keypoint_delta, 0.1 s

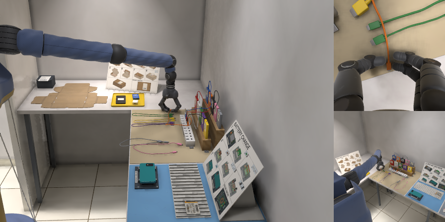R 48 1009 2203, 1 100 1, -93 0 36, 15, tips 0 -20 159, 15 18 160, -15 18 160. Base. Camera 1012, 1 42 91, 100 -3 0

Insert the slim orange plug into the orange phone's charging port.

R500501499496501502504501499t500503500i500498500m500497500 B500500500
